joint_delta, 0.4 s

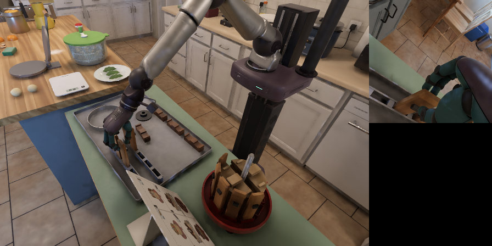R joints 11 57 11 73 -3 13 -11, 734 -21 1004, 0 0 -100, 99 10 0, 22, tips 15 28 124, 24 65 125, 6 66 125, -10 40 66, -22 39 60. Torso joints 831. Base. Camera 852 494 1536, -46 -60 -66, -81 58 4

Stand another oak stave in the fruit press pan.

R499500499501500498501490t500505500i500495500m500495500r500500500l501500499 B500500500
